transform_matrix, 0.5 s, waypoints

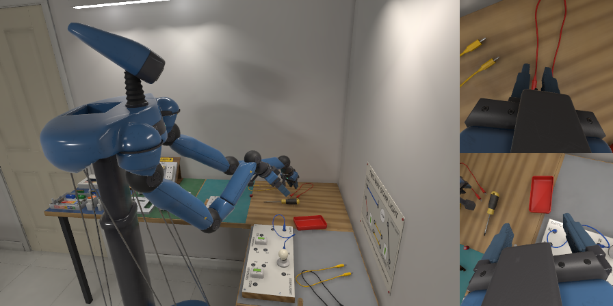R 585 147 237, 60 18 -78, 25 -97 -3, 89. L 734 493 58, 36 35 -86, 70 -72 0, 24. Base. Camera 332 -1032 888, 2 93 -36, 100 -4 -6
right matrix: 0.756 0.253 0.604 0.585 0.180 -0.967 0.180 0.147 0.630 -0.027 -0.776 0.237; gripper: 0.089
left matrix: 0.620 0.695 0.364 0.734 0.599 -0.719 0.353 0.493 0.507 0.000 -0.862 0.058; gripper: 0.024
base: 0.000 0.000 0.000

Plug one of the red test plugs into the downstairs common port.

right matrix: 0.755 0.253 0.604 0.585 0.180 -0.967 0.180 0.147 0.630 -0.027 -0.776 0.237
left matrix: 0.603 0.718 0.347 0.717 0.621 -0.696 0.361 0.470 0.501 -0.002 -0.865 0.024
base: -0.001 0.001 0.000
